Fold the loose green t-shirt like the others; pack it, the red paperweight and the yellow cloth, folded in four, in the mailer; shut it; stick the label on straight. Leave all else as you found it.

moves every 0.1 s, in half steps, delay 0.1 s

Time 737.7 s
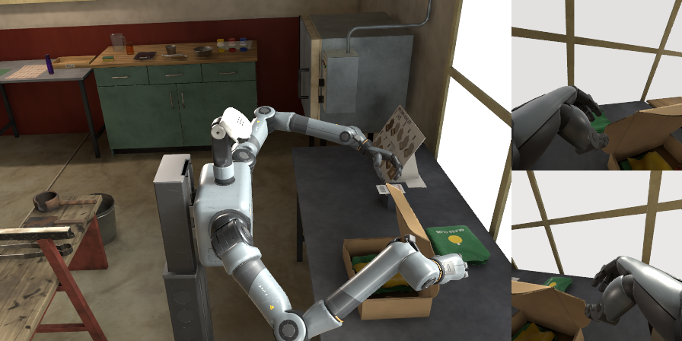C529 R619725512510570570599486499035t517521623i526572625m506572624r485572621e511740472 L617726641512570430401515498034t517479624i526428625m506428625r485427621e499687699

L504498500
L499498502
hold
hold
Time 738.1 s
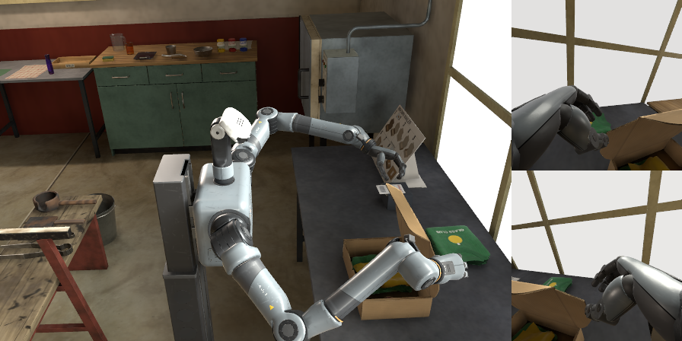C529 R619725512510570570599486500035t517521623i526572625m506572624r485572621e511740472 L618725641512570429401515498034t517479624i526428625m506428625r485427621e502688698

R502502501 L500502500
R503506508 L501506494
R504512519500498500500 L501510487
R510522531500496500500 L505516478
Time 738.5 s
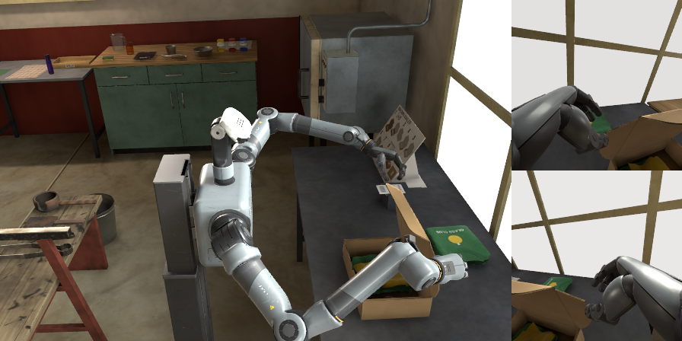C529 R620726513510570571599486500035t517521623i526572625m506572624r485572621e511740472 L618726640512570429401515498034t517479624i526428625m506428625r485427621e502688698

R514530537501496498500 L506522472
R513534541 L507530466501498503500
R508536541 L507532466500496500500
R506536540502502501500 L505532463500496500500
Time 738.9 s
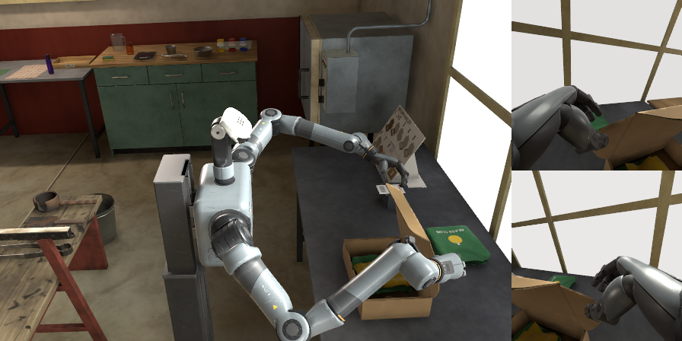C529 R622732521509570571599485502035t517521623i526572625m506572624r485572621e513743476 L620731634512570430401514497034t517479624i526428625m506428625r485427621e505689697

R505536537502504501500 L505534463500496500500
R503530532 L505530469498496499500
R501522522500504500500 L502522477
R500512511 L499512487
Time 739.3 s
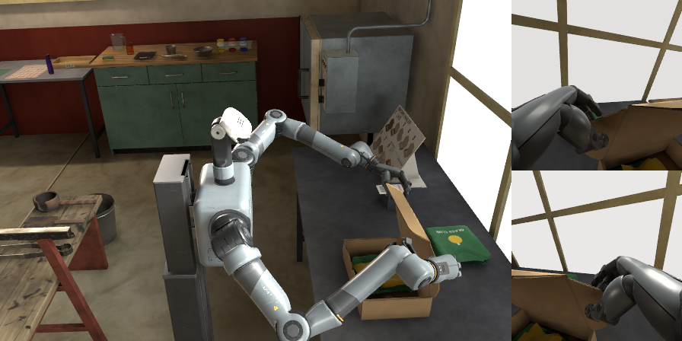C529 R623739529510569571599486500035t517521623i526572625m506572624r485572621e512747479 L621738627514570430401514494034t517479624i526428625m506428625r485427621e509690695

hold
L499500502
R500498500
hold
hold
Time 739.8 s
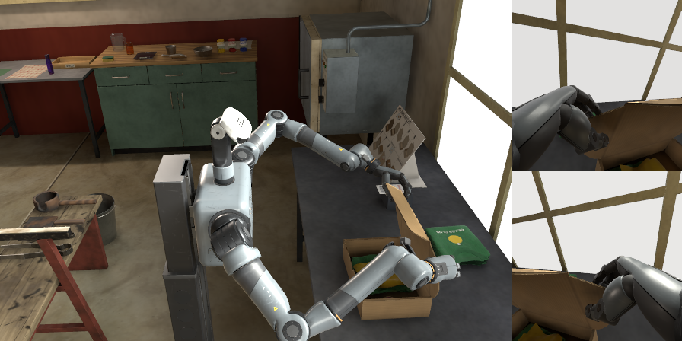C529 R623740530511569571599486499035t517521623i526572625m506572624r485572621e512748479 L621739626514570430401515494034t517479624i526428625m506428625r485427621e510690695

R500500500t500505500i499495500m500495500r500495500 Lt500492500i499506500m500506500r500505500
Rt500511500i499489500m500489500r501489500 Lt500487500i499511500m500512500r501511500
Rt500512500i499488500m500488500r501488500 Lt500487500i499512500m500513500r501511500
Rt500508500i500495500m500493500r500495500 Lt500496499i500503499m500502499
Rt501507498i500495498m500498499r500495500 Lt501486495i499508497m500504498r500505500
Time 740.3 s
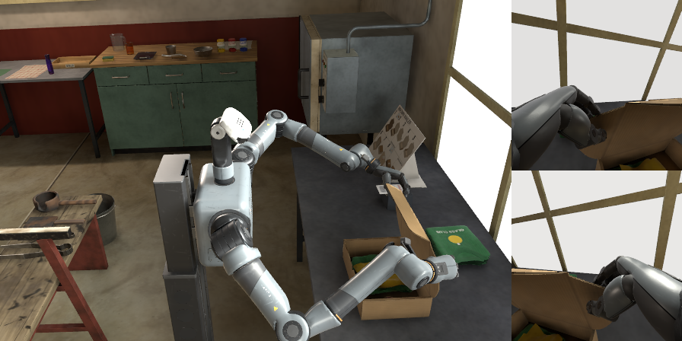C529 R623740529511569571599486499016t517530624i525563625m506563625r486563621e512748479 L621739626515570430401515494014t517468624i525437625m506438625r486437621e510690695

Rt499500500i500497500m500498500r500498500 Lt500498499i500501499m500501499
Rt500501500i500499500m500499500r500497500 Lt501488497i499507499m500506499r501506500
Rt501512496i500494498m500496499 Lt502481492i499511497m500507498
Rt500500501i500499500m500498500 Lt504474487i499515494m500508497r500503500
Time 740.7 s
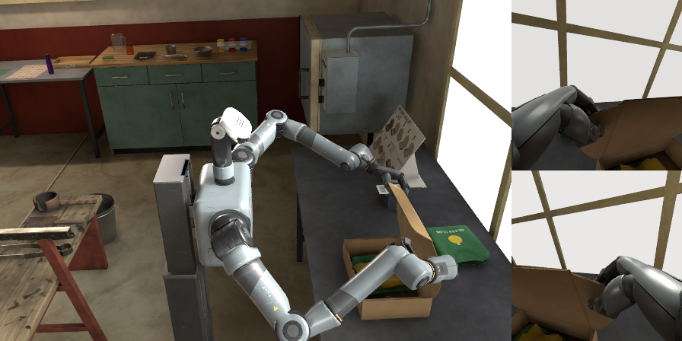C529 R623740530511569571599486499008t517535623i525559624m506559624r486559621e512748479 L621739626514570430401515494000t517459622i524443623m506442623r487443621e510690695

Rt500503499i500498499r500496500 Lt503478489i499512494r500505498
Rt501510496i499492497m500497498 Lt503482492i499511496
Rt502517493i499490496m500496498 Lt502485494i499509497m500505499
Rt502513495i499492497r500496498 Lt502488495i499508497m500504499r500504498
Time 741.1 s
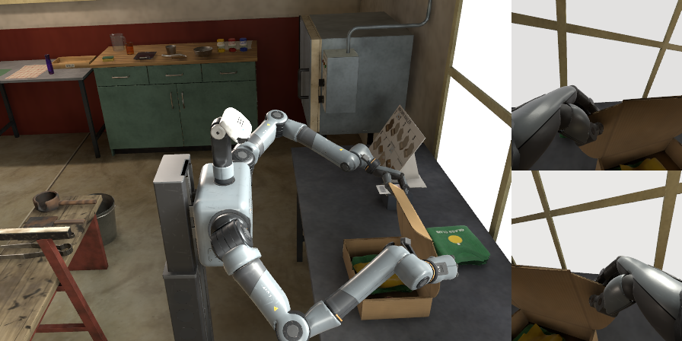C529 R623740530511569571599486499000t517541621i524556623m506557623r487556621e512748479 L621739626515570430401515494000t517458621i524444623m506443623r487444621e510690695

Ri499492497m500497499r500495498 Lt502491496i500506498m500502499r500503499
Rr500496498 Lt501494498i500504499r500502499
Rt502511496i499492498r500497499 Lt501496499i500502499m500500499
Rt501510496i499493498 Lt501497499m500500501
R498500499500504500500t501509497i500494498m500498500 L501500503500494500500t501495499m500501500r500501500
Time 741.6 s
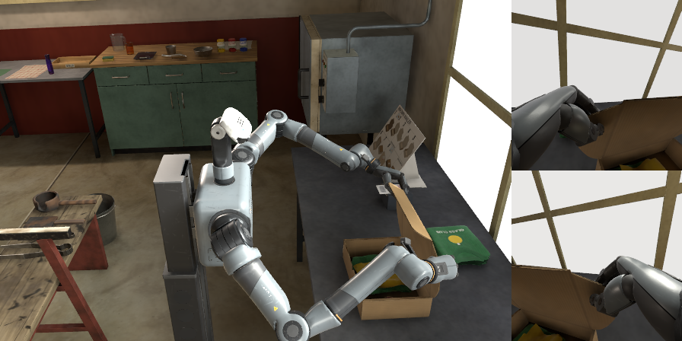C529 R623740530511569571599486499000t517541622i524556624m506556623r487555621e512748479 L621739626515569430401515494000t517460622i524444624m506443623r487444621e510690695

R498500499502510501500t501507498i500495498m500499500 L499500502499488502500t501494498i500503499
R496500500502516501500t501505499i500496499 L495500498499484502500t500493498e492520508
R496500500502520501500t501504499i500497499m500500499r500498499 L494500495497480501500t500494498r500503499
R496500500503524503500t501502499i500499499m500501500 L494500495496476500500
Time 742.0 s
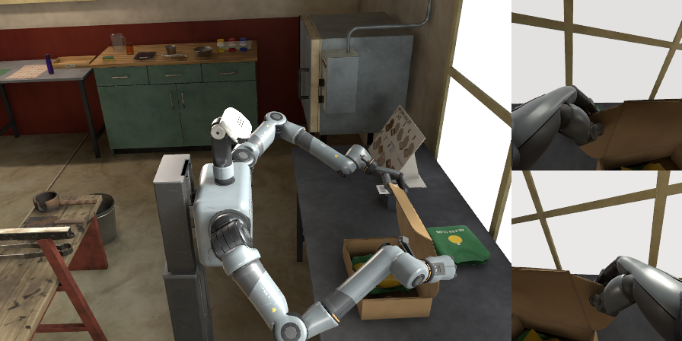C529 R623740529517569571598486490000t517540622i524555624m506556624r487555621e510750479 L621739626520570431402514485000t517460622i524444623m506443624r487443622e508693696

R494502499503528503500t500501500i500500499r500498499 L495500496495470502500t501495499i500502500
R491502500504532502500t501500500i500501501 L494500495495468502500
R490502502505532502500t501504499i500499500m500499500 L492500494495468502500t501496499i500501500
R489504504505530504500t501506498i500497500 L492500494495468502500t501497499i500499500m500501500r500504498
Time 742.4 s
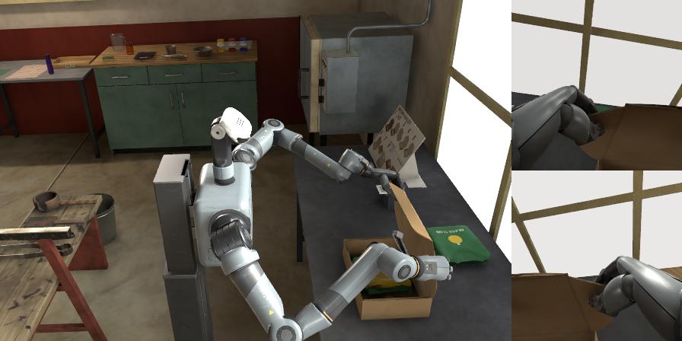C529 R622740530533567567593488466002t517538623i524556624m506557624r486558622e506756482 L620739626536568436409512461000t517461623i524445624m506443624r486441622e506703698

R491504505503530503500m500498500 L492500494495470502500t501499499i500498500m500500501
R491504505503530503500t501505499r500496498 L491500491495470502500m500499500r500504498
R490504507505532504500t501503499i500501500m500499500r500496498 L490500489497468503500t502499500
R490506509505534504500t501502499 L488500488497468503500t501496499i500501500m500501499r500504498
